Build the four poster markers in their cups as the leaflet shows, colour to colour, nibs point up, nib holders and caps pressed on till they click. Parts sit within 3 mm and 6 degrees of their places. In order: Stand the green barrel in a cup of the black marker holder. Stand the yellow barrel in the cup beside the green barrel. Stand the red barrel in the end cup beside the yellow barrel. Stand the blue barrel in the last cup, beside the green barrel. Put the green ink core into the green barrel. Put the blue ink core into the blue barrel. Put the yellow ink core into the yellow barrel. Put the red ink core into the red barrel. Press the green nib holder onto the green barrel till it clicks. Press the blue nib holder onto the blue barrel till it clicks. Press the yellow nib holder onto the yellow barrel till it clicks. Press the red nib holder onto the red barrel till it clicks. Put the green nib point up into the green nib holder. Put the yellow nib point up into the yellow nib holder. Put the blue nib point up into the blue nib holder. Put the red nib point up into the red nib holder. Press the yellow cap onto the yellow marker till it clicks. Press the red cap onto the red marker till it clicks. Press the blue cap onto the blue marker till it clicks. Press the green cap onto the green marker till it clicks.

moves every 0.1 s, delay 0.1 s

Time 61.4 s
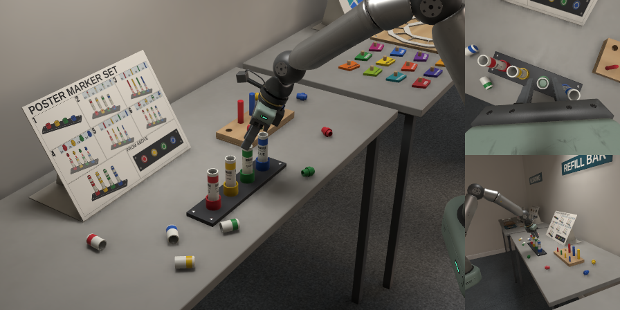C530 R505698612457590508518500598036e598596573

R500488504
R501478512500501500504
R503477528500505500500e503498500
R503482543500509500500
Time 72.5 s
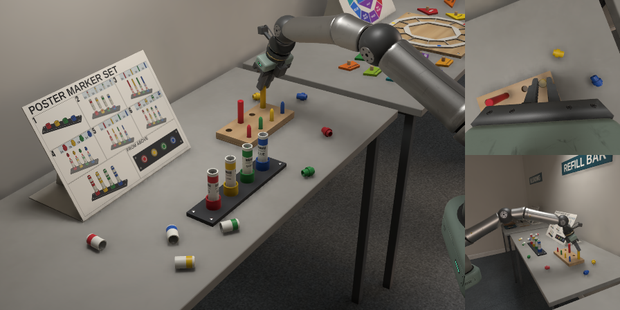C530 R520706712473590534578500562016e583636616

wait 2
R500486500
R500472498
R498462488500498500500e502483488
R495460477500495500500e502474480
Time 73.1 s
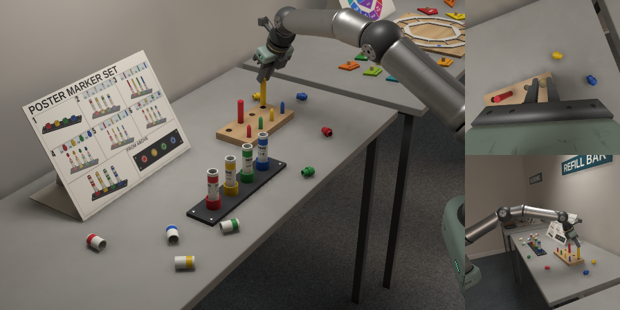C530 R520698711473590534578500563016e584634616

R493463465500492500500
R492471457500490500500
R490478451500489499500
R490481449499489499500
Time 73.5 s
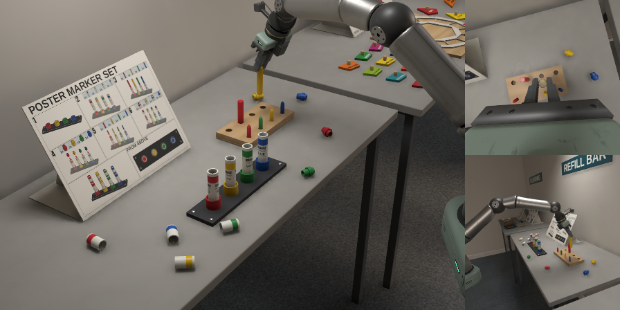C530 R516683694468590531569500572016e586620605

R490484449499489500500
R490486449500488500500
R490489448500488500500
R489490447499489500500
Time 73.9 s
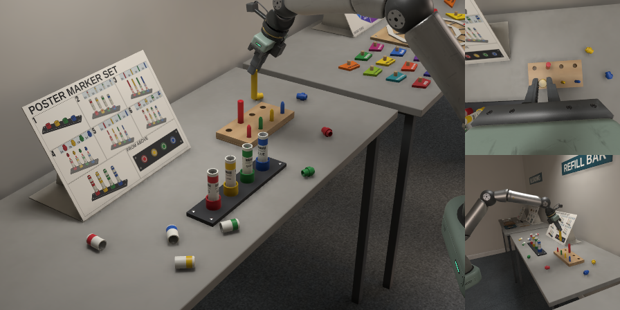C530 R511676671463590525555500584016e590608592

R489491447499489500500
R490492447500489500500
R490494447500489500500
R490495447500489500500
